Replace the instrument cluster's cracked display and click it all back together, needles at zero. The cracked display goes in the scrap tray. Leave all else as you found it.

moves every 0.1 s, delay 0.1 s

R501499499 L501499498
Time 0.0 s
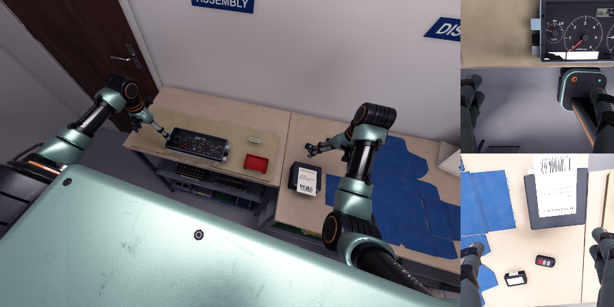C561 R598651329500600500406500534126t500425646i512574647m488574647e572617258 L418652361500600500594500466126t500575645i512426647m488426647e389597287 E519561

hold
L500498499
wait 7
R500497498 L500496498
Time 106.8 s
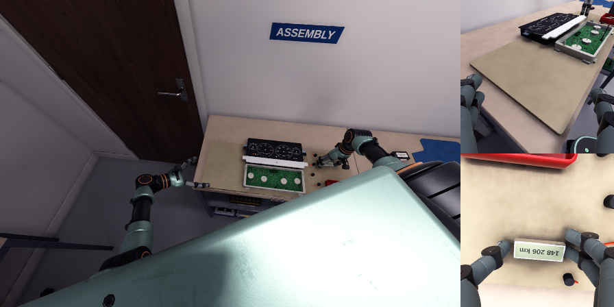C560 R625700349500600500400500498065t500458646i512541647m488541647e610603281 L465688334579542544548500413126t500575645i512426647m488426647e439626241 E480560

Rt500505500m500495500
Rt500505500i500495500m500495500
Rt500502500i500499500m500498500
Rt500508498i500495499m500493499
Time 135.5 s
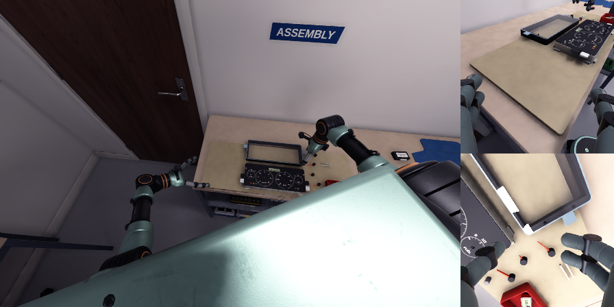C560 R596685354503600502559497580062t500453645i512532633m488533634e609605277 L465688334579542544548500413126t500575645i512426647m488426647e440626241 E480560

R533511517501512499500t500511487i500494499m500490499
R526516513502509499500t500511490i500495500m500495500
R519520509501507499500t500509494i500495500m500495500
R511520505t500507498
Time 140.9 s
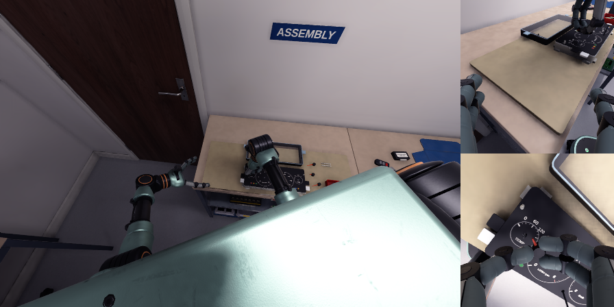C560 R528691335504600503581495558005t500487629i512510630m488509631e553630259 L466688334579542544548500413126t500575645i512426647m488426647e440626241 E480560

R493507497
R498508499500501500500
R501505499
R501501499500500500500
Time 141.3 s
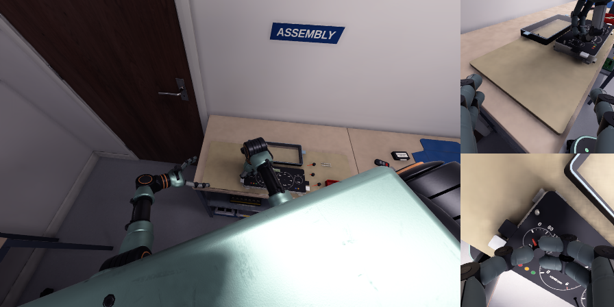C560 R526694335504600503582495557005t500487629i512510630m488509631e550630258 L466688334579542544548500413126t500575645i512426647m488426647e440626241 E480560

hold
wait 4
R501500499
hold
hold
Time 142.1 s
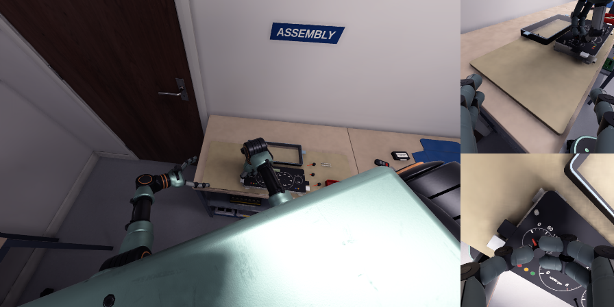C560 R526694335504600503582495557005t500487629i512510630m488509631e551630258 L466688334579542544548500413126t500575645i512426647m488426647e440626241 E480560

hold
R500500499
R500501499500500501500
R500502499
R501503498
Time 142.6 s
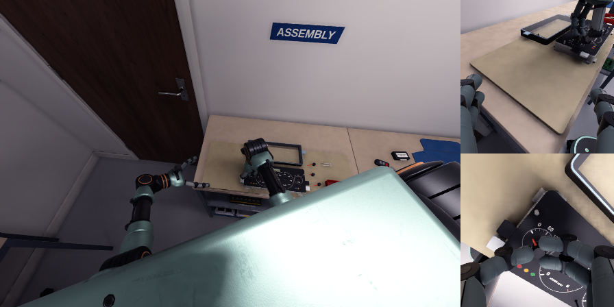C560 R526695335504600503582496557005t500487629i512510630m488509631e551630258 L466688334579542544548500413126t500575645i512426647m488426647e440626241 E480560

R500503499
R500502499
R500502499t500501500m500498498
R500502499
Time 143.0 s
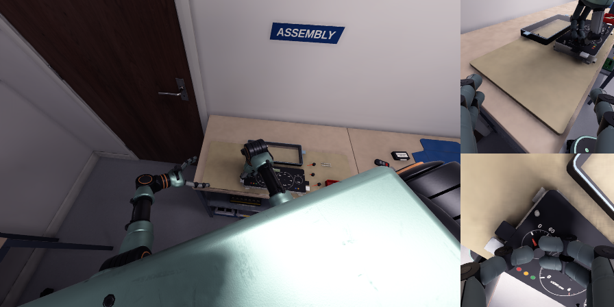C560 R526697334504600502582496557005t500487629i512510630m488509631e551630258 L466688334579542544548500413126t500575645i512426647m488426647e440626241 E480560

R500501499
hold
hold
R502500500t500501500i500499500m500499500
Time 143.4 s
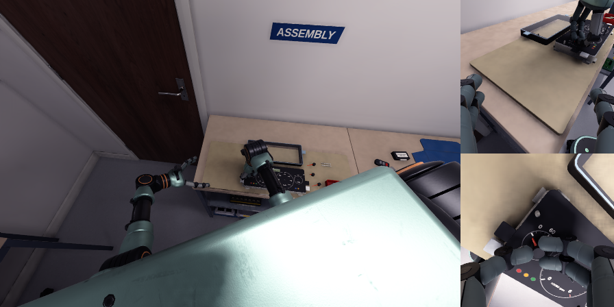C560 R526697335504600503582496557005t500487630i512509630m488509630e551630259 L466688334579542544548500413126t500575645i512426647m488426647e440626241 E480560

R503500501t500499500i500499500m500499500
Rt500498500i500502500m500502500
Rt500497500i500504500m500503500
Rt500497500i500505500m500505500
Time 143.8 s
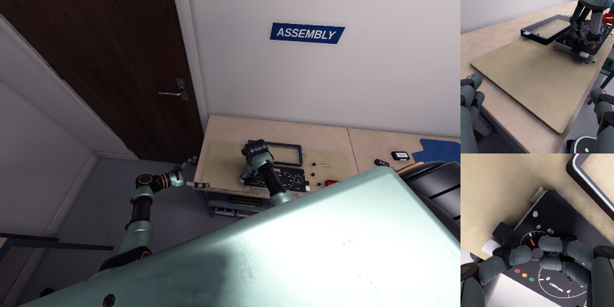C560 R527697335504600503582496557009t500485630i512511630m488510630e552630259 L466688334579542544548500413126t500575645i512426647m488426647e440626241 E480560

Rt500493500i500508500m500508500
Rm500507500
Rt500497499
hold
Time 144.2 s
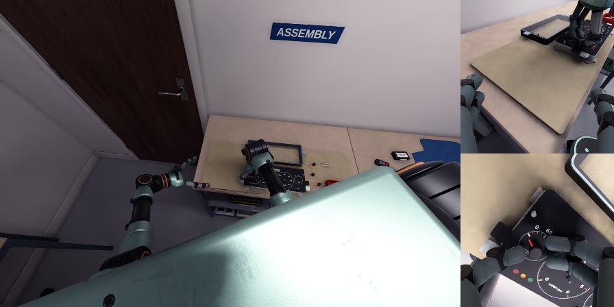C560 R527697335504600503582496557022t500479629i512518630m488518630e552630259 L466688334579542544548500413126t500575645i512426647m488426647e440626241 E480560

R500498499t500501500
R501492499m500501500
R502487500501500499500
R506488503503500496500
R509493506504500493500
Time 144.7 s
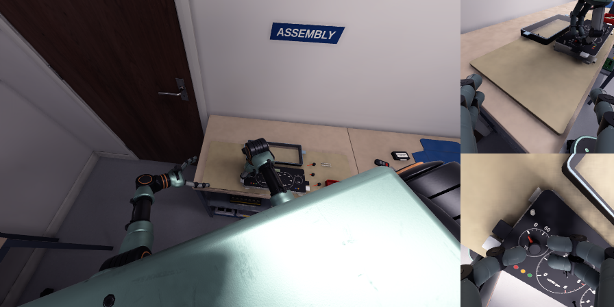C560 R528694335505600504582494557022t500479630i512519630m488519630e551630258 L466688334579542544548500413126t500575645i512426647m488426647e440626241 E480560

R508498506504500494500
R505502504503500496500
R503503501
R501503500501500499500
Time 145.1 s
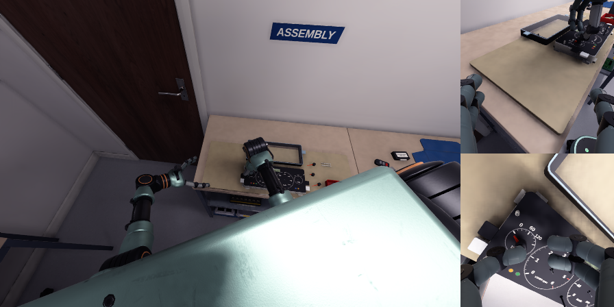C560 R531694338513599508581485557022t500479630i512519630m488519630e550630258 L466688334579542544548500413126t500575645i512426647m488426647e440626241 E480560

R501504499
R500506498
R500508498
R501509499
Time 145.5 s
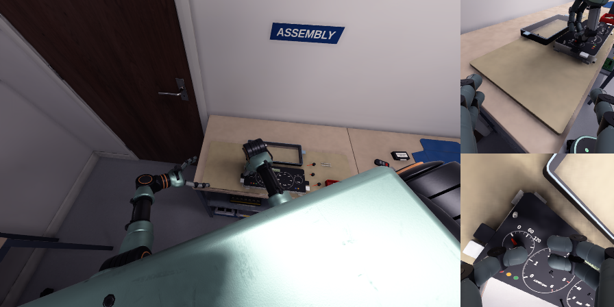C560 R531695338513599509581484557020t500482627i512519630m488519630e550630259 L466688334579542544548500413126t500575645i512426647m488426647e440626241 E480560

Rt500497504
Rt500496505
Rt500495506
Rt500494507
R503505500
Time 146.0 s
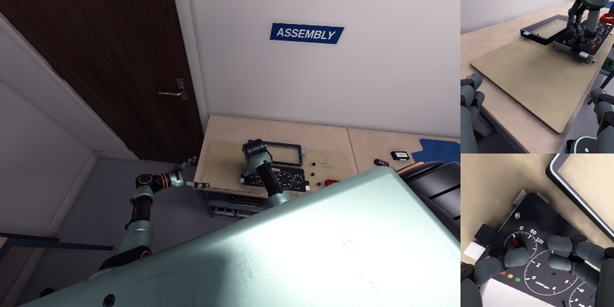C560 R530696339512599509581485557019t500483626i512519630m488519630e550630260 L466688335579542544548500413126t500575645i512426647m488426647e440626242 E480560

R503499500t500493508
R503492499t500492508
R506488500500499499500
R512486500500497500500
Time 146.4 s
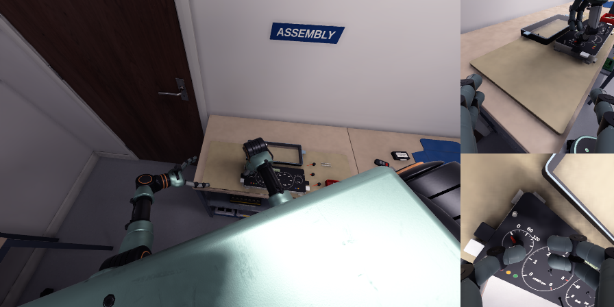C560 R532692338513599509580484557026t500476634i512519630m488519630e551630258 L466688334579542544548500413126t500575645i512426647m488426647e440626241 E480560

R525489502499494501500t500502497
R539494504498491501500t500504496
R552497507498488501500t500504496
R562499510498485501500
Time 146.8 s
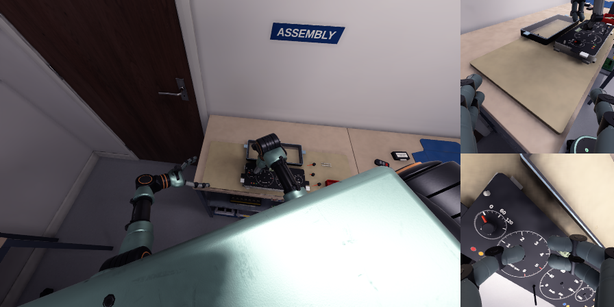C560 R544690340511599508574486566024t500478631i512519630m488519630e562630260 L466688334579542544548500413126t500575645i512426647m488426647e440627241 E480560

R568500511497483501500
R572500511497482502500
R570498511498482502500
R569498511498483502500
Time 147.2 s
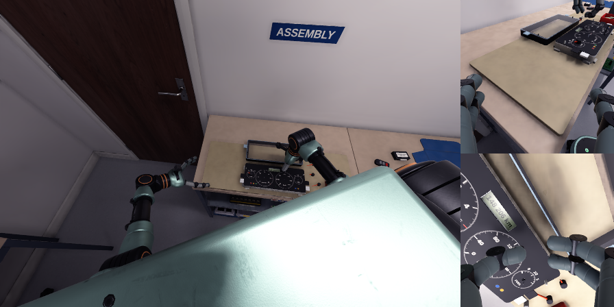C560 R577690345506600507552491585023t500479630i512519630m488519630e599616268 L465688334579542544548500413126t500575645i512426647m488426647e439626241 E480560

R566498510498484502500
R557500509499486502500
R547505507500488501500
R537511505500491501500
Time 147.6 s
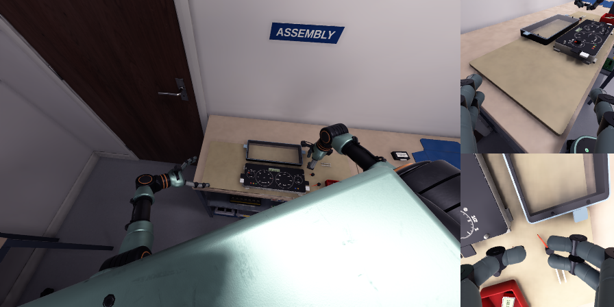C560 R602691350502600505533494594023t500479630i512519630m488519630e612603273 L465688334579542544548500413126t500575645i512426647m488426647e439626241 E480560

R522516502500494500500
R509518500500497500500
R502516499
R500510499
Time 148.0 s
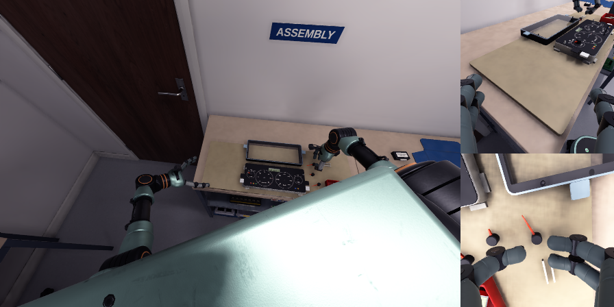C560 R609699351501600505528495596023t500479630i512519630m488519630e609606276 L465688334579542544548500413126t500575645i512426647m488426647e439626241 E480560

R499505499
hold
hold
hold
hold
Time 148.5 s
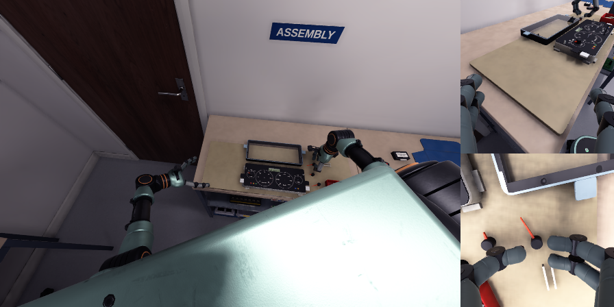C560 R609700351501600505528495596023t500479630i512519630m488519630e608607276 L465688334579542544548500413126t500575645i512426647m488426647e439626241 E480560

hold
R498498498
hold
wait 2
R500504499500498500500t500505500i500495500m500495500
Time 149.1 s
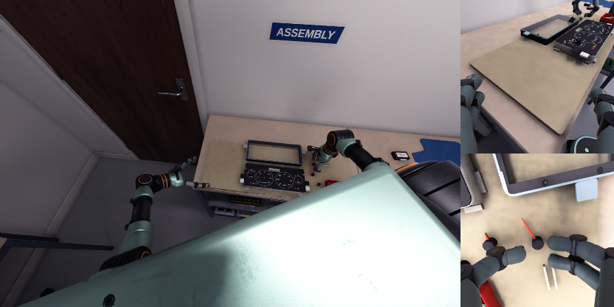C560 R609700351501600505528495596023t500479630i512519630m488519630e608607276 L465688334579542544548500413126t500575645i512426647m488426647e440626241 E480560

R500509498500497499500
R499510498m500495500
R499507499500499500500t500504500i500495500m500495500
R499504499i500495500m500495500
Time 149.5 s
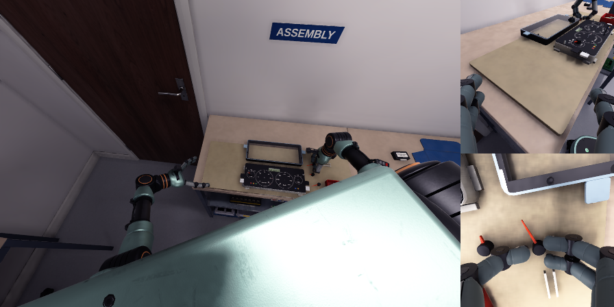C560 R609704350502600505525495597012t500484630i512513630m488514631e605609277 L465688334579542544548500413126t500575645i512426647m488426647e440626241 E480560

Rt500503499i500495500m500495500
R500499499t500504499i500495500m500495500
Rt500499500i500500501m500499500
Rt500501499i500499499m500499499
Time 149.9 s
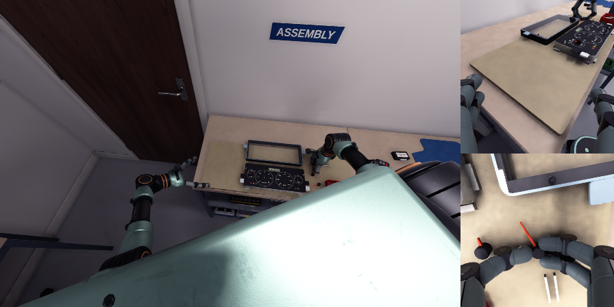C560 R609705350501600505525495597006t500486630i512509631m488509631e605609277 L465688334579542544548500413126t500575645i512426647m488426647e440626241 E480560

Rt500502498
Rt500504498i500498498m500498498
Rt500503499i500498499m500498499
R499498499
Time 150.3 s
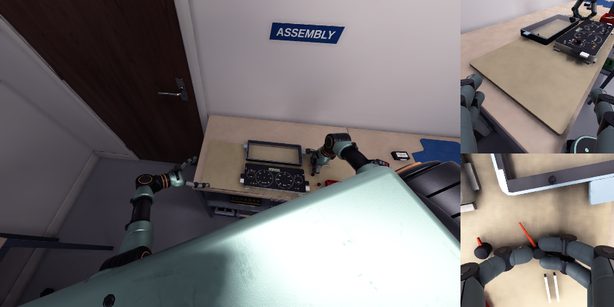C560 R609705350502600505525495597005t500487629i512509630m488509630e604609277 L465688334579542544548500413126t500575645i512426647m488426647e440626241 E480560

R499493499
R500487499
R500480499
R498476498
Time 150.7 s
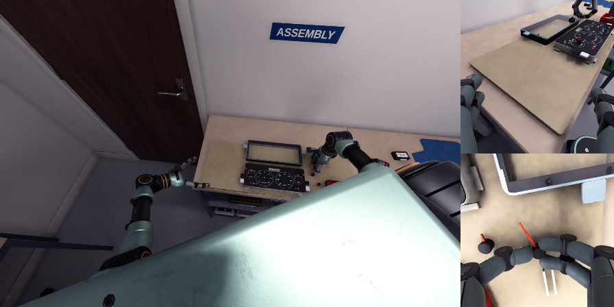C560 R609700350502600505525495597005t500487629i512509630m488510630e608607276 L465688334579542544548500413126t500575645i512426647m488426647e440626241 E480560

R492474496500498500500
R483477493500497500500
R471486490500495500500
R459493486500492500500
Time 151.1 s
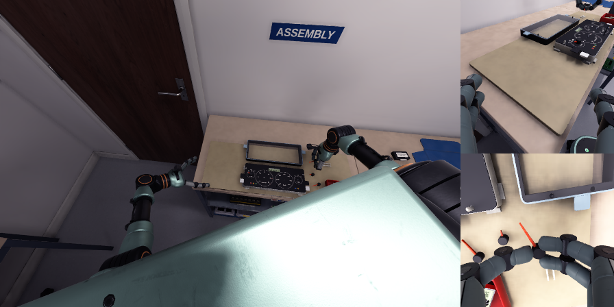C560 R602692348502600505520495598005t500487629i512509630m488510630e613603273 L465688334579542544548500413126t500575645i512426647m488426647e439626241 E480560

R448497483500490500500
R442498481500489500500
R437499479500488500500
R436499479500487500500
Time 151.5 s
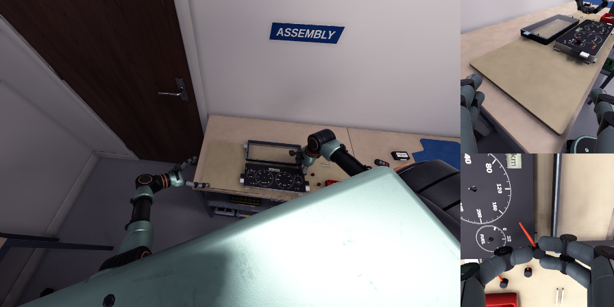C560 R577691341501600505504495600005t500487629i512509630m488510630e603613265 L465688334579542544548500413126t500575645i512426647m488426647e439626241 E480560

R437499480500488500500
R441499482499489501500
R447499483499490501500
R457499486500491500500
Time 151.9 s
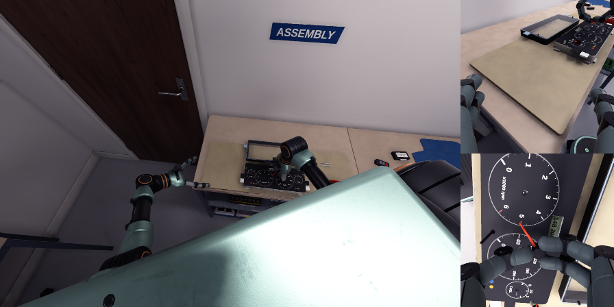C560 R552691333500600505487495599005t500487629i512509630m488510630e583625257 L466688334579542544548500413126t500575645i512426647m488426647e440626241 E480560

R468501489500493500500
R480503493500496500500
R491507496
R498509498
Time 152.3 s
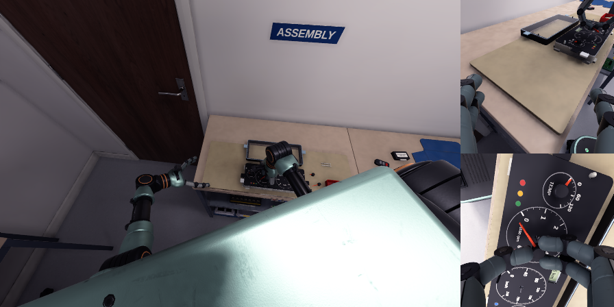C560 R542693330500600505480495598005t500487629i512509630m488510630e571628253 L466688334579542544548500413126t500575645i512426647m488426647e440626241 E480560

hold
hold
R500499499
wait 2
R500501499501501500500
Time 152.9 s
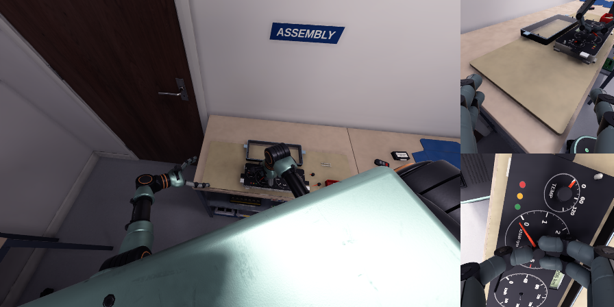C560 R542694330499600505480495598005t500487629i512509630m488510630e571628253 L466688334579542544548500413126t500575645i512426647m488426647e440626241 E480560

R500503499501502500500
R500503499
R500502499
R500502499
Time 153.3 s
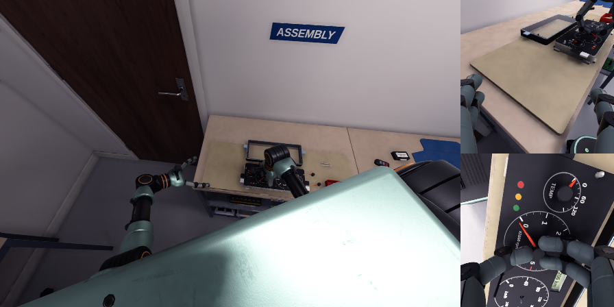C560 R542696330500600506482494598005t500487629i512509630m488510630e570628253 L466688334579542544548500413126t500575645i512426647m488426647e440626241 E480560

R500503499
R500503499
R500502499
hold
